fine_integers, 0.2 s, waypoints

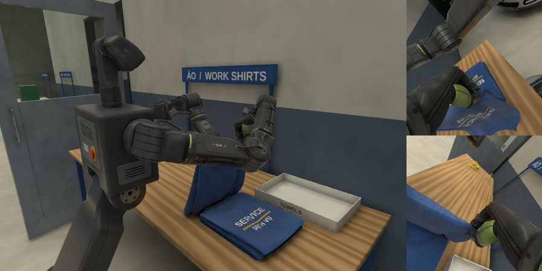R 549 -89 293, 1 9 -100, 0 100 9, 3, tips 15 29 124, 21 47 125, 4 47 125, -12 47 122, -28 49 109. L 317 -112 291, -1 8 -100, -5 100 8, 3, tips 14 -33 125, 22 -50 126, 2 -50 125, -13 -48 122, -27 -49 109. Base. Camera -256 -806 619, 61 75 -26, 77 -64 -3
54868,-8858,29263,-74,31332,1377,340,1502,2878,12370,2074,4718,12460,381,4717,12522,-1242,4699,12153,-2754,4887,10933,31700,-11171,29141,714,-31332,-1228,262,1368,-3268,12497,2163,-5034,12568,158,-5028,12505,-1271,-4833,12213,-2727,-4916,10937,0,0,0

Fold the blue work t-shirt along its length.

54779,-7240,29258,-62,31329,1384,0,1942,6532,10769,1874,2724,11457,519,3683,11930,-1241,4666,12152,-2723,4899,10928,31596,-9451,29252,710,-31327,-1269,0,1979,-7461,10402,1831,-2707,11403,485,-4016,11963,-1234,-4670,12136,-2753,-4931,10933,110,-1406,-2
